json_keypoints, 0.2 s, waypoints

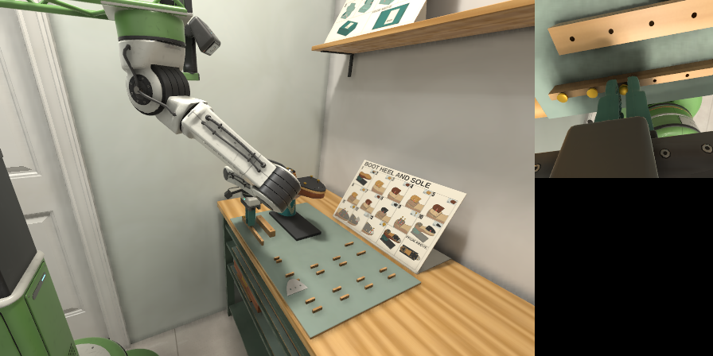R 623 135 848, 0 0 -100, 0 -100 0, 10. Base. Camera 287 -680 1365, 42 84 -35, 90 -44 2
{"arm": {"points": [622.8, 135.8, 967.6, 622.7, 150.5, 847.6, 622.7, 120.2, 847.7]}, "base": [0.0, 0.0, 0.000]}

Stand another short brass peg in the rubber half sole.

{"arm": {"points": [629.3, 132.2, 1001.5, 629.2, 144.6, 881.5, 629.3, 119.0, 881.5]}, "base": [0.1, 0.0, 0.000]}
